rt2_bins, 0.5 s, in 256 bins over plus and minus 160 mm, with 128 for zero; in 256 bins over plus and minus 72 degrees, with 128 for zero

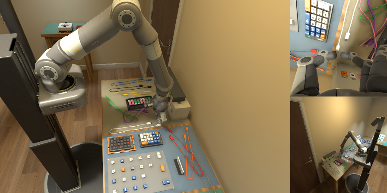R 542 -133 896, 0 0 -100, -3 100 0, 10, tips 0 -17 158, 30 122 160, 0 16 160, -30 123 159. Base. Camera 150 -727 1716, 33 66 -68, 92 -39 7

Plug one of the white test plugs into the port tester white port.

0 128 130 66 128 128 128 239 128 128 128 128 128 128 128 128 128 128 128 128 128 128 128
